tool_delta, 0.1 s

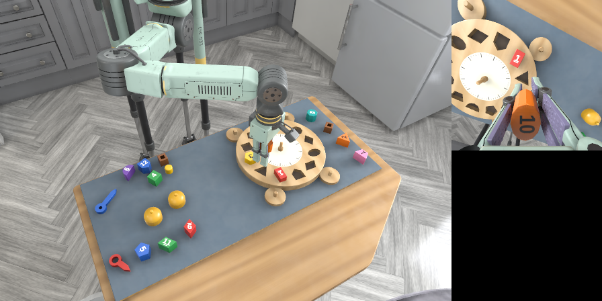R 104 725 612, 0 100 0, -61 0 -79, 17. Base. Camera 838, 0 75 66, 100 0 0

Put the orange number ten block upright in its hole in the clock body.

R484534500500500500500
